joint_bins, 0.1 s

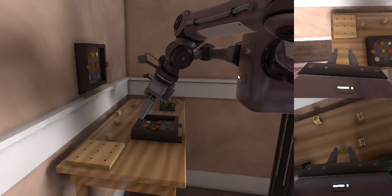R joints 96 65 -105 102 -61 -21 -43, 569 -346 64, 46 -11 -88, -23 -97 0, 34. L joints 126 61 -111 130 -71 -6 -30, 478 201 189, 49 -8 -87, -15 -99 1, 34. Torso joints 609. Base. Camera 368 771 383, 17 -95 -25, -98 -17 0

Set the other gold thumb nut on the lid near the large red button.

124 127 127 127 133 126 127 78 128 128 128 128 128 128 128 78 128 128 128 128
